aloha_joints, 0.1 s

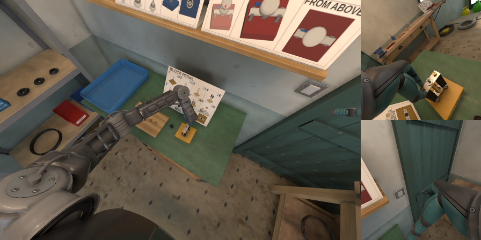R joints 113 61 -84 121 -115 98 -55, 539 -258 612, 49 29 -82, 50 -87 0, 96, tips 15 -12 123, 21 106 124, 4 106 125, -13 107 122. L joints 40 27 -44 71 81 -87 -88, 520 151 140, 0 1 -100, 39 92 1, 4, tips 16 -34 124, 16 -60 125, 7 -45 63, -10 -43 56. Torso joints 523. Base. Head 31 64. Camera 213 32 846, 38 22 -90, 51 -86 0
[0.700, 0.471, -0.772, 1.244, 1.410, -1.524, -1.527, 0.04, 0.016, -0.034, 0.124, 0.016, -0.060, 0.125, 0.007, -0.045, 0.063, -0.010, -0.043, 0.056, 1.976, 1.063, -1.460, 2.105, -2.014, 1.715, -0.969, 1.00, 0.015, -0.012, 0.123, 0.021, 0.106, 0.124, 0.004, 0.106, 0.125, -0.013, 0.107, 0.122, 0.523, 0.000, 0.000, 0.000, 0.533, 1.115]

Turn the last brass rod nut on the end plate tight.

[0.532, 0.565, -0.677, 1.482, 1.292, -1.257, -1.052, 0.03, 0.016, -0.034, 0.124, 0.016, -0.060, 0.125, 0.007, -0.045, 0.063, -0.010, -0.043, 0.056, 1.976, 1.062, -1.460, 2.105, -2.014, 1.716, -0.968, 1.00, 0.015, -0.012, 0.123, 0.021, 0.106, 0.124, 0.004, 0.106, 0.125, -0.013, 0.107, 0.122, 0.523, 0.000, 0.000, 0.000, 0.533, 1.115]
